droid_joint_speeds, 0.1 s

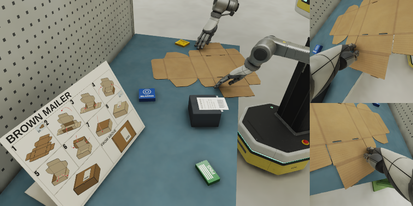R joints 41 66 -66 125 48 -63 47, 523 -257 874, -25 -12 -96, 87 41 -27, 38, tips 30 105 101, 29 155 105, 6 164 113, -19 157 105. L joints 41 53 -49 104 66 -70 -3, 616 262 875, -16 22 -96, -57 77 27, 38, tips 30 -104 101, 29 -155 104, 7 -162 114, -19 -156 105. Torso joints 782. Base. Camera 1214 1033 1540, -19 -75 -63, -97 24 0

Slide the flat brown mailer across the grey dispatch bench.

[-0.02, 0.23, 0.07, -0.20, 0.25, 0.59, -0.74, 0.63, 0.000, 0.000, 0.000, 0.000, 0.000, 0.000, 0.000, 0.009, -0.013, 0.000, 0.000, 0.000, -0.27, 0.23, 0.09, 0.66, -0.02, 0.10, 0.04, 0.63, 0.000, 0.000, 0.000, 0.000, 0.000, 0.000, -0.013, -0.009, -0.011, 0.000, 0.000, 0.000, 0.000, 0.000, 0.000, 0.00]
